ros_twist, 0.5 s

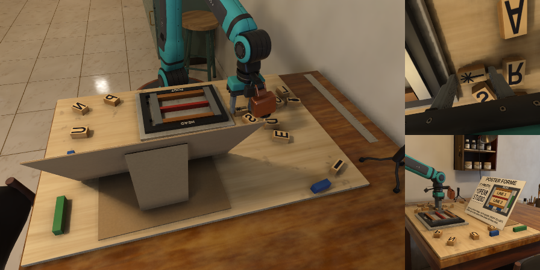R 526 314 40, 0 0 -100, -33 94 0, 57. Camera 1215 202 593, -70 -2 -71, -6 100 3

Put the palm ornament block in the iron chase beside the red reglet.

twist: {linear: {x: 0.000, y: -0.001, z: 0.031}, angular: {x: 0.00, y: 0.00, z: 0.01}}
gripper: {position: 0.032}
